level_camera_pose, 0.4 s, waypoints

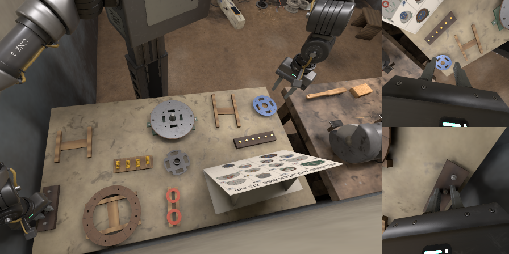R -463 846 50, 0 100 0, -64 0 -77, 24. L 393 569 457, 0 100 0, -77 0 64, 43. Base. Camera 878, 8 89 45, 100 -9 0
R384711263500600500436500423024 L598642364500600500423500564043 B500500500

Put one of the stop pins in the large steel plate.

R384711262500600500436500423000 L598642364501600500423500564043
